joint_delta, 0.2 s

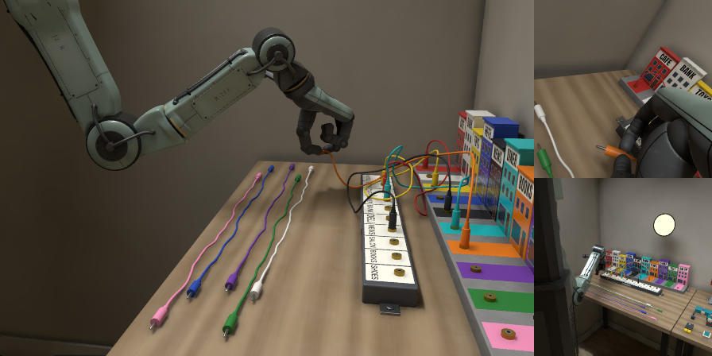R joints 26 15 111 15 -89 -9, 614 -173 79, 5 10 -99, 98 -18 3, 0, tips 22 41 129, 25 65 131, 8 53 77, -13 51 69. Torso joints 541. Base. Camera 12 -1022 330, 46 84 -28, 88 -48 -1

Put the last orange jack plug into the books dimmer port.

R523508535424470429501t501509496i501492496m500501499r500501499 B500500500
